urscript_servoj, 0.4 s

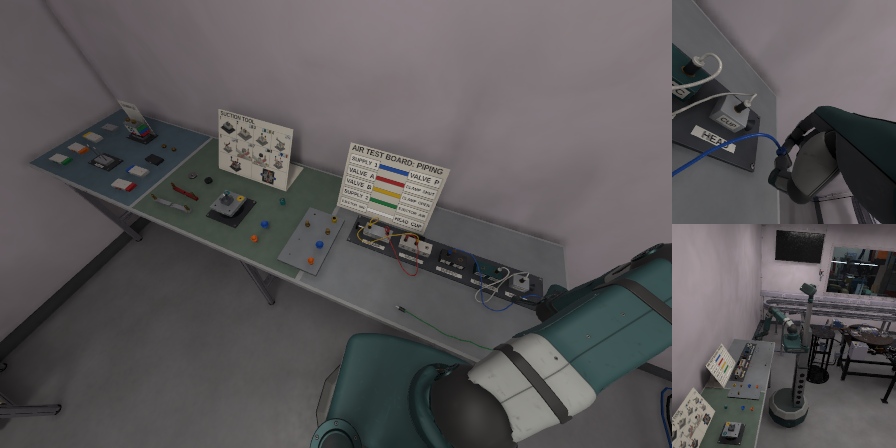R joints 44 60 109 -41 -20, 475 -399 961, 5 -34 -94, 87 -45 22, 2, tips 18 35 106, 18 58 108, 6 45 62. Torso joints 858. Base. Head 18 55. Camera 9 195 1799, 55 18 -82, 31 -95 0
servoj([0.7702, 1.0511, 1.9056, -0.7192, -0.3547])
rq_move(251)
set_thumb([0.018, 0.035, 0.106])
set_index([0.018, 0.058, 0.108])
set_middle([0.006, 0.045, 0.062])
set_torso([0.858])
set_base([0.000, 0.000, 0.0000])
set_head([0.3130, 0.9576])

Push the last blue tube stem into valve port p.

servoj([0.6400, 1.0317, 2.1190, -0.9765, -0.0165])
rq_move(254)
set_thumb([0.020, 0.053, 0.095])
set_index([0.023, 0.040, 0.095])
set_base([0.000, 0.000, 0.0003])
